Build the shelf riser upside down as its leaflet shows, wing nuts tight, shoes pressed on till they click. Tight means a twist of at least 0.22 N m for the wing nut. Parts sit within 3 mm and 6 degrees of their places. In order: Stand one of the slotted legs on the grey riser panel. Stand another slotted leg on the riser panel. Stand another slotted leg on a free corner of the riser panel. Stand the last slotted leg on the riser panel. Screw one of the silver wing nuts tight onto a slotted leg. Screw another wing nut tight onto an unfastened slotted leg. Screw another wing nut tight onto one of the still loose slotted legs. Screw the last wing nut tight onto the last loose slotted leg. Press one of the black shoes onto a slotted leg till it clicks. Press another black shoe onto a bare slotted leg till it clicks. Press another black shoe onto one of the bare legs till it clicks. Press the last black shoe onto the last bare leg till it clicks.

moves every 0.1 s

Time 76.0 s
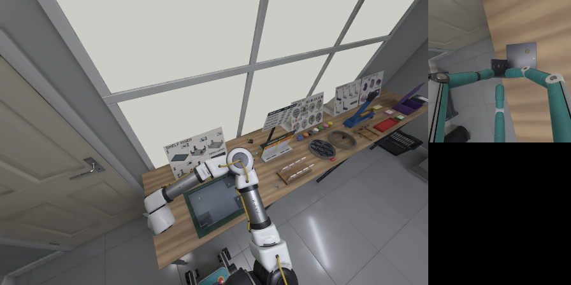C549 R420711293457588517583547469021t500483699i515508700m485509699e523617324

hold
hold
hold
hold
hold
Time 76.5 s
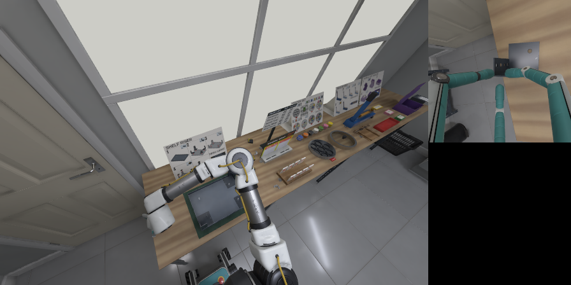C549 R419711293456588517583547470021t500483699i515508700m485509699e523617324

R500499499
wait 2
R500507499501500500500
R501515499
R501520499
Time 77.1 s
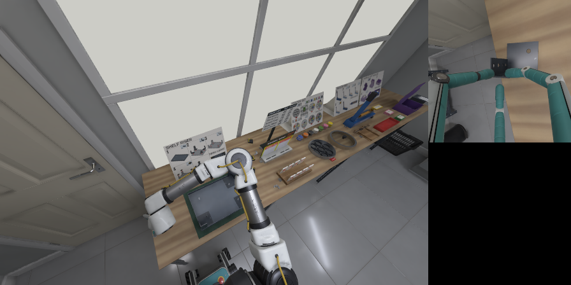C549 R419714293456588517583547470021t500483699i515508700m485509699e522618324

R500519499e495507502
R499517498
R499516498
R500511499
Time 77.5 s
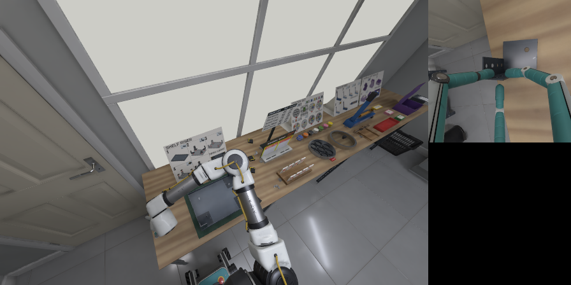C549 R420721293456588517583547470021t500483699i515508700m485509699e520620325

R500505499
hold
Rt500502501i497498500m501499501
Rt500504501i495497500m503498501
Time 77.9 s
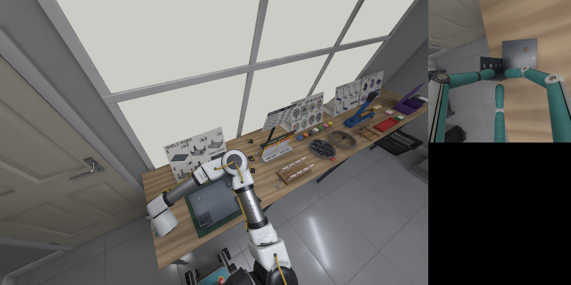C549 R420722293456588517583548470019t500484700i513507700m485509700e519621325

Rt500505500m504497500
Rt500506500i495497500m505497500
Rt500506500i495497500m505497500
Rt500506500i495497500m505497500
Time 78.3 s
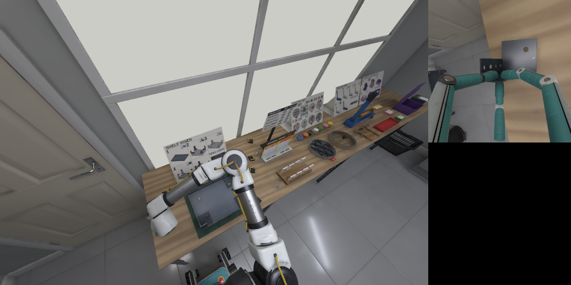C549 R420722293456588517583548470006t500491700i508504700m491505700e519621325

Rt500507500i494497500m505497500
Rt500505498i495498498m505497498
Rt500511495i486493493m515492493
Rt500518491i478488488m523487488
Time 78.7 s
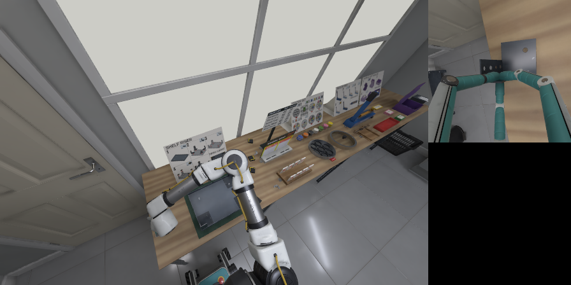C549 R420722293456588517583547470000t500495699i505502699m493505700e519621325

R500498499t500517492
R500491499t500517493m522486489
R499483499
R499472498
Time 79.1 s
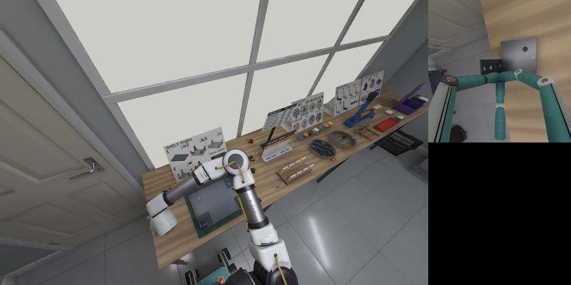C549 R420720293456588517583547470000t500496699i504502699m494505699e520620324

R500468498t500517493i478487489m523485489
R500475499t500520491i475486486m526483486
Rt500522490i472484484m529481484
Rt500523489i471483483m530481483
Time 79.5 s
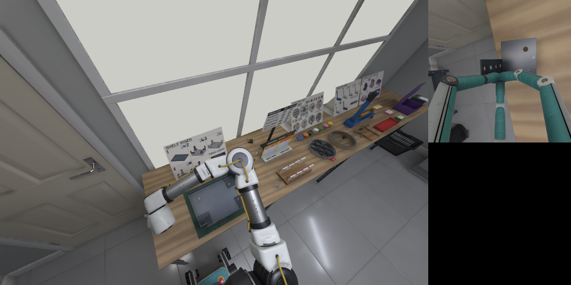C549 R420711293456588517583547470000t500496698i504502699m494505699e523617324

hold
R500498498
hold
hold
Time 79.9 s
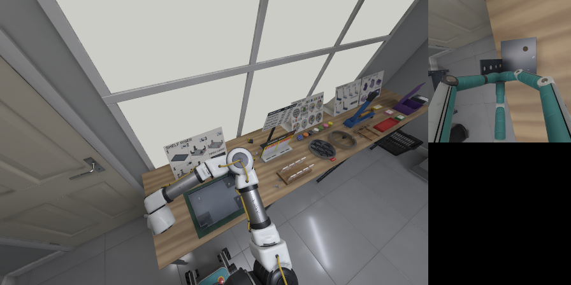C549 R420711293456588517583547470000t500496698i504502699m494505699e523617324

R512496511498512497500e508495500
R524494524495525494500e512490498
R532492533494534493500e516488498
R534493534495536493500e513489497
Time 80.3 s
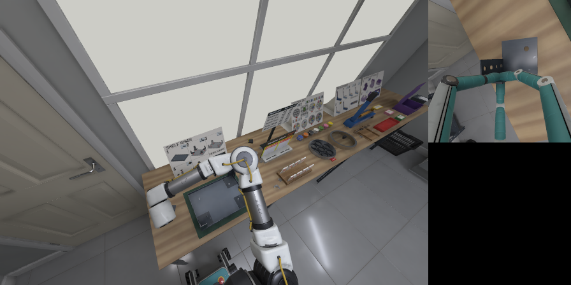C549 R429710302468592523573540444000t500496698i504502699m494505699e527614323

R533494534497537494500e511490497
R533495534499537494500e509489496
R534496534501537495500e507490496
R534498535502537496500e506491496
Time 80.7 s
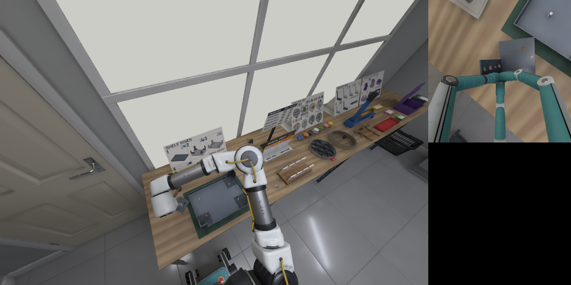C549 R441709314484594531546535419000t500496698i504502699m494505699e530610321

R535500535504537497500e503493496
R534502535506536497500e500494496
R532507533507535498500e496497497
R527510528508532499500
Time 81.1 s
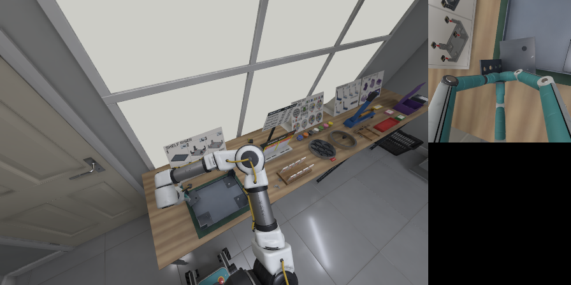C549 R456711330505592540502540408000t500496698i504502699m494505699e531608320

R518508518506521499500
R508503507504510499500
hold
hold
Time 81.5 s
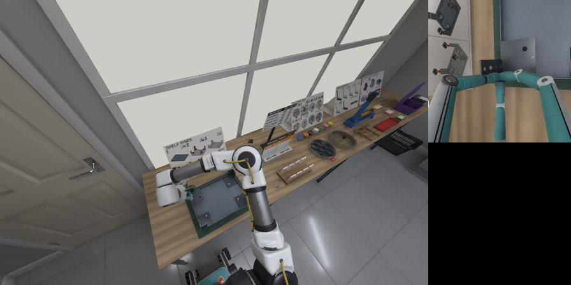C549 R460713333512590542490544411000t500496698i504502699m494505699e529608320

R499498498
hold
hold
R499498498
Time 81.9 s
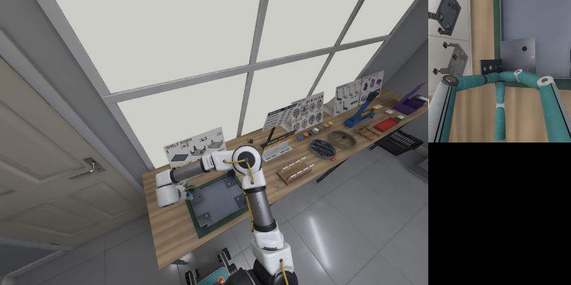C549 R460713333512590543490544411000t500496698i504502699m494505699e529607320

hold
R499498498
hold
hold
R499501499499501500500
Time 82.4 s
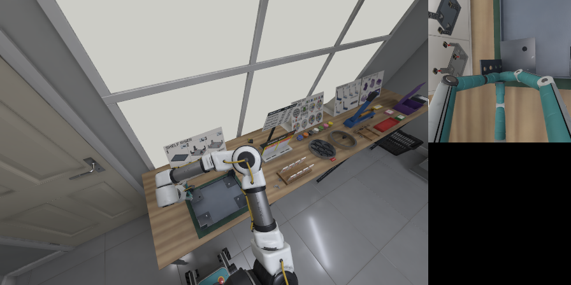C549 R460713333512590543490544411000t500496698i504502699m494505699e529607320

R498505499498502500500
R498507499
R497508499
R497505499
